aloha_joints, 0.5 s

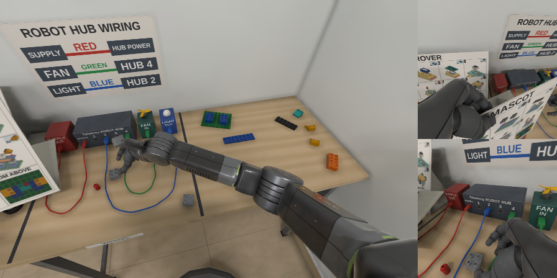R joints 53 1 -67 77 35 -46 70, 496 219 51, -15 65 -74, 98 22 0, 28, tips 15 17 124, 15 76 125, 7 43 74, -10 40 67, -22 39 60. L joints 106 72 -68 43 104 -102 7, 437 580 351, -13 -64 -76, -94 -16 29, 0, tips 16 -41 124, 21 -53 126, 5 -51 124, -12 -48 121, -28 -50 110. Torso joints 283. Base. Head -9 45. Camera 96 -8 572, 66 -11 -74, -16 -99 1
[1.850, 1.254, -1.180, 0.756, 1.814, -1.775, 0.118, 0.00, 0.016, -0.041, 0.124, 0.021, -0.053, 0.126, 0.005, -0.051, 0.124, -0.012, -0.048, 0.121, -0.028, -0.050, 0.110, 0.923, 0.018, -1.165, 1.347, 0.605, -0.795, 1.228, 0.29, 0.015, 0.017, 0.124, 0.015, 0.076, 0.125, 0.007, 0.043, 0.074, -0.010, 0.040, 0.067, -0.022, 0.039, 0.060, 0.283, 0.000, 0.000, 0.000, -0.158, 0.784]

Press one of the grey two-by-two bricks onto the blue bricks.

[1.853, 1.251, -1.180, 0.752, 1.811, -1.779, 0.118, 0.00, 0.019, -0.079, 0.101, 0.019, -0.027, 0.112, 0.005, -0.042, 0.120, -0.011, -0.042, 0.119, -0.028, -0.050, 0.110, 0.905, -0.010, -1.176, 1.307, 0.580, -0.760, 1.221, 0.29, 0.014, 0.017, 0.124, 0.015, 0.076, 0.125, 0.007, 0.043, 0.074, -0.010, 0.040, 0.066, -0.021, 0.039, 0.059, 0.283, 0.000, 0.000, 0.000, -0.157, 0.783]
